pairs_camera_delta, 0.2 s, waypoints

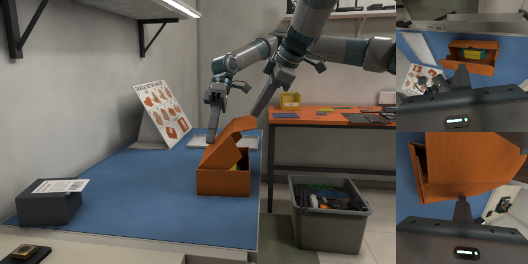R 38 24 975, -20 93 -30, -13 -32 -94, 0. L 168 -59 915, -36 74 57, -12 57 -81, 0. Base. Camera 374, -2 -97 -23

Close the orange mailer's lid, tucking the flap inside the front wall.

R: position x=+1 y=+4 z=+0 rotation rx=+0.1 ry=+0.0 rz=-0.2 | L: position x=-2 y=-1 z=+1 rotation rx=+0.1 ry=+0.1 rz=+0.1
